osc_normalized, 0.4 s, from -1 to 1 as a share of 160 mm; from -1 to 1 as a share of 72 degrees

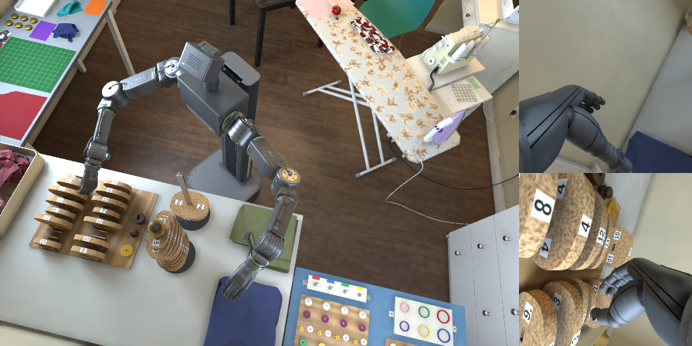R 689 -158 170, 63 -43 -64, 36 90 -24, 27, tips 13 19 104, 17 59 105, 3 60 105, -11 60 102, -23 61 92. L 504 629 449, 21 1 -98, -98 -5 -21, 81, tips 13 10 103, 18 -89 104, 3 -90 105, -11 -90 102, -24 -88 86. Base. Camera 598 709 1569, -35 -25 -90, -71 70 8

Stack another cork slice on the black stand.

[0.136, -0.101, 0.002, 0.130, 0.028, -0.200, 0.32, 0.000, 0.000, 0.000, 0.000, 0.000, 0.000, 0.000, 0.000, 0.000, 0.000, 0.000, 0.000, 0.000, 0.000, 0.000, 0.000, 0.000, 0.000, 0.000, 0.000, 0.000, -1.00, 0.000, 0.000, 0.000, 0.000, 0.000, 0.000, 0.000, 0.000, 0.000, 0.000, 0.000, 0.000, 0.000, 0.000, 0.000, 0.000, 0.000, 0.000]
